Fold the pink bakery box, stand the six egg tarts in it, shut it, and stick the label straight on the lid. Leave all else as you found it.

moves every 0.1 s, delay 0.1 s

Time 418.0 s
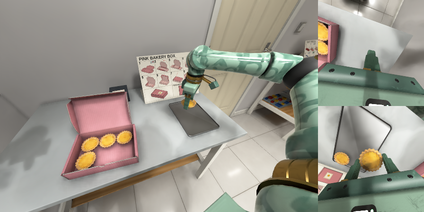C540 R535586351501600501448501415062e599530317 L383588275501600499408500462000e377511207 E472540

R452492471e467482513
R450496470e463482513
R450499470
R450500470
R450500470
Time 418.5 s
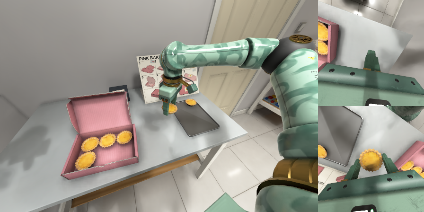C540 R510582336501600501448501415061e581520323 L383587275501600499408500462000e377511206 E472540

R449499469
R449500469
R450502470
R450505471
R451508471
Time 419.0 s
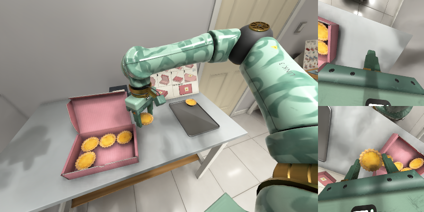C540 R485582321501600501448501415061e555515326 L383587275501600499408500462000e377511206 E472540

R451512471
R452516471
R452519472
R452520473
R456519474500500502500
